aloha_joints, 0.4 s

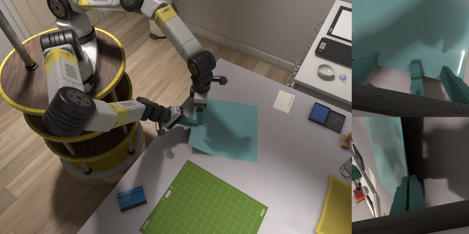R joints -97 -64 -136 133 -13 -42 -151, 547 -385 779, 82 -5 -57, -57 4 -82, 2. L joints -36 74 30 50 139 -66 43, 579 -376 854, 8 -4 -100, -37 -93 1, 110. Camera 351 -961 1699, 11 56 -82, 98 -20 -1
[-0.624, 1.299, 0.521, 0.875, 2.428, -1.151, 0.747, 1.00, -1.691, -1.120, -2.378, 2.321, -0.233, -0.741, -2.631, 0.01]

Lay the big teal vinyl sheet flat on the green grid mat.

[-0.625, 1.299, 0.521, 0.876, 2.428, -1.151, 0.747, 1.00, -1.676, -1.057, -2.362, 2.352, -0.198, -0.747, -2.618, 0.00]
